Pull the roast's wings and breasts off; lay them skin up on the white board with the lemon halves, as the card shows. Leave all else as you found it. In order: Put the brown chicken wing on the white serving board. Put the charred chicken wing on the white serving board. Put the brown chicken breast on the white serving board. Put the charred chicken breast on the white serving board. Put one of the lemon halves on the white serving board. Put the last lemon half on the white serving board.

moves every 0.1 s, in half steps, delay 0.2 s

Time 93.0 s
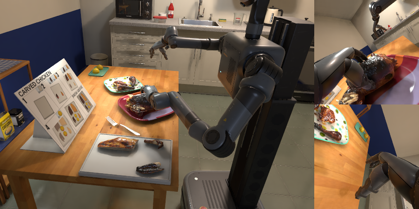C527 R509617655515591538407500538094t517491623i529603625m506603625r482602621e614586632 L498640540484579559530561427070t517497624i528410625m506410625r484410621e561618419

Lt501483500m500504500r500503501
Lt501482500i499509501m500504500r500504501
L499500502t501481499i499509500
Lt501480499i499510500r500503500
L501500503t501479499m500504499
Lt501478499i499511500m500505499
Lt502476498
hold
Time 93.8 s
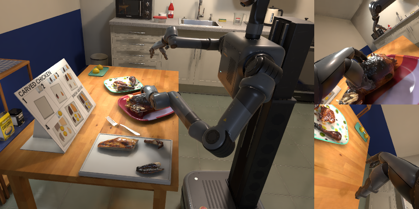C527 R509617655515591538407500538094t517491623i529603625m506603625r482602621e614586632 L498640540484579559530561426067t516496624i527412625m506412624r484411621e560618419

Lt502474498i499512500m500505500r500503500
Lt502473498i499513500
L500498500500500500500t502472498i499514500m500506500r500504500
L500496500i499514500
L499496502500500500500t502470497i499515500
L500496500500500500500
L500496500t502468496i499516499m500507499r500504500
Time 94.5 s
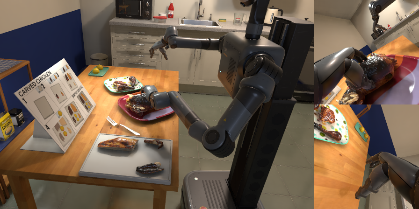C527 R509617655515591538407500538094t517491623i529603625m506603625r482602621e614586632 L498640540484580558530560426067t516496624i527412625m506412625r484412621e560618419

Lt503467496
hold
hold
Lt501483500i500508501m500503500r500502500
